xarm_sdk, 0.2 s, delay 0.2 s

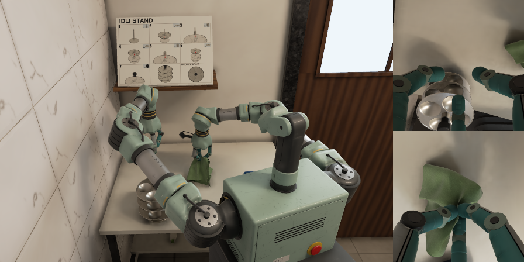R 614 9 113, 20 -2 -98, 41 -91 10, 1, tips 0 -9 146, 7 3 148, -8 5 147. L 617 227 219, 0 0 -100, 51 -86 0, 40, tips 0 28 146, 24 -14 147, -24 -14 146. Base. Camera -498 429 959, 81 -29 -51, -35 -94 -2
right.set_servo_cartesian([614.3, 9.2, 113.5, 173.9, -9.7, 25.3])
right.set_gripper_position(9)
right.move_thumb(0.0, -9.1, 145.8)
right.move_index(7.3, 2.5, 148.3)
right.move_middle(-7.6, 5.4, 147.1)
left.set_servo_cartesian([617.3, 227.1, 219.4, -180.0, -0.2, 30.7])
left.set_gripper_position(238)
left.move_thumb(0.0, 28.0, 146.5)
left.move_index(24.1, -14.2, 146.9)
left.move_middle(-23.9, -13.9, 146.4)
base.move(0.0, 0.0, 0.0)

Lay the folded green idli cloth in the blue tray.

right.set_servo_cartesian([533.3, -49.1, 144.9, 177.9, -4.1, 17.5])
right.set_gripper_position(0)
right.move_thumb(0.0, -0.2, 141.8)
right.move_index(-10.6, -6.6, 137.3)
right.move_middle(6.4, -3.7, 138.1)
left.set_servo_cartesian([617.1, 226.6, 219.4, -179.9, -0.2, 30.7])
left.set_gripper_position(240)
left.move_thumb(0.0, 28.0, 147.2)
left.move_index(24.2, -14.3, 146.8)
left.move_middle(-24.3, -14.4, 147.2)
